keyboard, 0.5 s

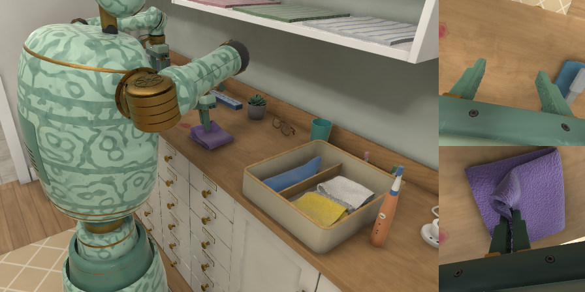R -32 559 1124, 16 97 -20, 61 -26 -75, 4. L -236 433 1359, 0 100 -1, -58 1 82, 70. Base. Camera 600, 2 49 87, 100 -3 0

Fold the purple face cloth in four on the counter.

R> a3 f7 w4 k1 l1 z23
